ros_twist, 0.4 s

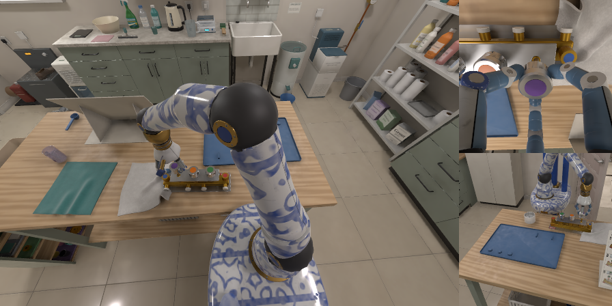R 369 340 1018, 0 1 -100, 54 84 0, 33, tips 0 -25 146, 22 13 146, -21 12 146. Base. Head -4 54. Camera 13 146 1588, 59 -4 -81, -7 -100 0

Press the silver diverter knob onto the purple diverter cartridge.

twist: {linear: {x: 0.001, y: 0.004, z: -0.003}, angular: {x: 0.00, y: 0.00, z: 0.00}}
gripper: {position: 0.018}
thumb: {thumb_x: 0.000, thumb_y: 0.000, thumb_z: 0.000}
index: {index_x: 0.000, index_y: 0.000, index_z: 0.000}
middle: {middle_x: 0.000, middle_y: 0.000, middle_z: 0.000}
cmd_vel: {linear: {x: 0.000, y: 0.000}, angular: {z: 0.000}}
head: {pan: 0.00, tilt: 0.00}
